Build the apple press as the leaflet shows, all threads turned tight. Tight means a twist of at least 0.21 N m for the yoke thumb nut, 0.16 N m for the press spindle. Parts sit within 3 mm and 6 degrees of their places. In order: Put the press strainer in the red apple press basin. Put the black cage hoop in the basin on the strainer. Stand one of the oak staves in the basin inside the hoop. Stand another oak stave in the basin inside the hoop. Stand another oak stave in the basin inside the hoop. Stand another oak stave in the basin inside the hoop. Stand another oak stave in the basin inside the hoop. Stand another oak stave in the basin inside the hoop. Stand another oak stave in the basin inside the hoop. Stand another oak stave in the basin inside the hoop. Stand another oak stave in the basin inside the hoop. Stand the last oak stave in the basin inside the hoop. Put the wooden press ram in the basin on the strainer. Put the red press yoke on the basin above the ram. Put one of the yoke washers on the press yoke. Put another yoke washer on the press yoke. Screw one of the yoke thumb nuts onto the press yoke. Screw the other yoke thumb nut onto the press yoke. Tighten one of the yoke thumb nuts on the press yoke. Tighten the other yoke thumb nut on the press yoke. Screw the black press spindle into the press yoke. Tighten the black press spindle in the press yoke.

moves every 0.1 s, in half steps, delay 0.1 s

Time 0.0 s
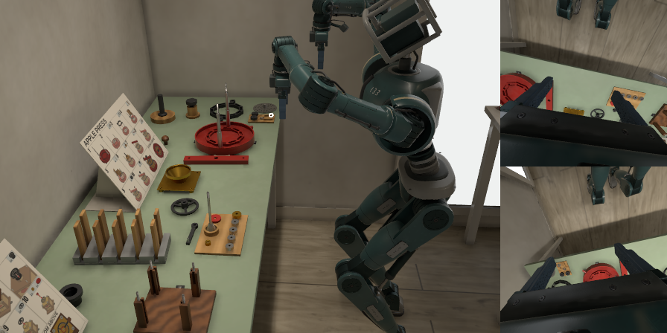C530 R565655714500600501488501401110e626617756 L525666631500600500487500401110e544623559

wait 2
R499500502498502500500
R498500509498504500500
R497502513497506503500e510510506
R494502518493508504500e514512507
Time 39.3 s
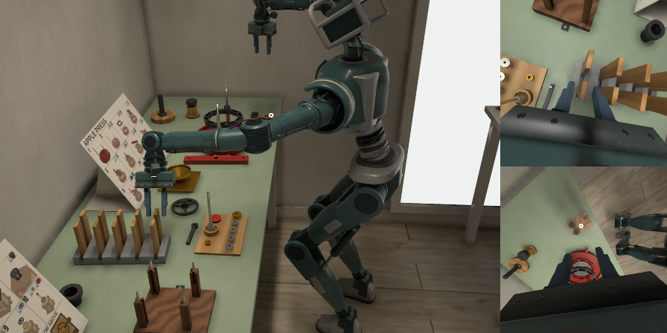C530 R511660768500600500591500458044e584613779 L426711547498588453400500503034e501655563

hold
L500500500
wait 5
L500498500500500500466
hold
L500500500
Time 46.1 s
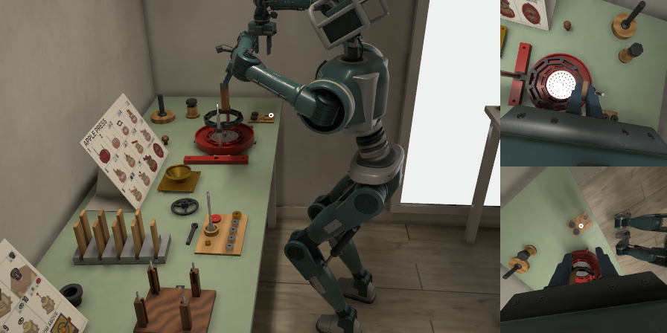C530 R511660768500600500591500458044e584614779 L469684736453588506512500599009e494636658

hold
hold
L500520500
L500542500
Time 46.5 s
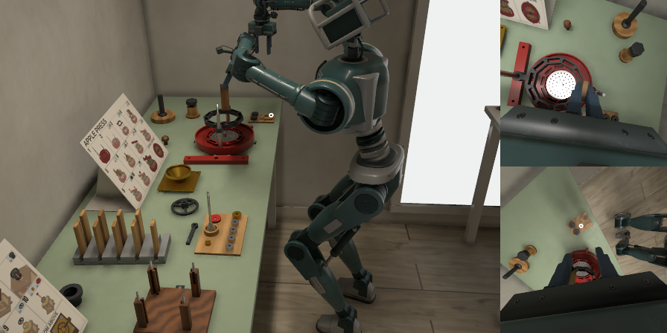C530 R511660768500600500591500458044e584614779 L469685736453588506512500599009e494636658

L500554500
L500554500
L500552500
L500550500502502499500
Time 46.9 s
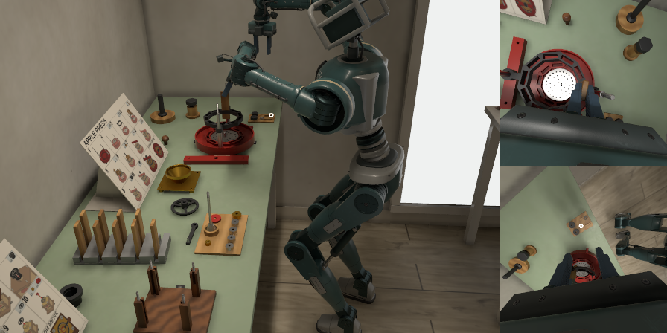C530 R511660768500600500591500458044e584614779 L469696736453588506512500599009e492642658

L500540500
L500528500
L501520502
L501518502
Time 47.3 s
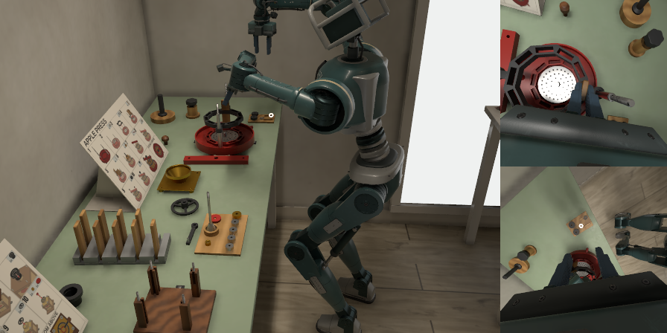C530 R511660768500600500591500458044e584614779 L469703736454588507512499599009e491645658

L500516500
L500514500
hold
hold
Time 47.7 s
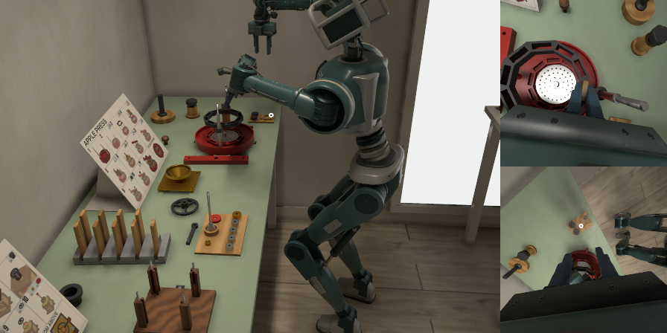C530 R511660768500600500591500458044e584614779 L469707736454588506512499599009e491647658

L500502500
hold
L500502500500500500525
hold
hold
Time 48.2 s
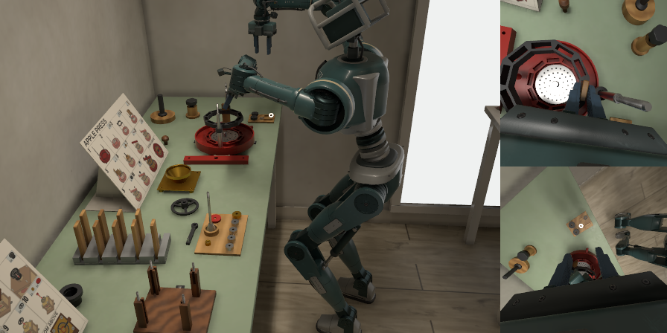C530 R511660768500600500591500458044e584614779 L469707736453588506512499599019e491647658

hold
hold
hold
L500484500
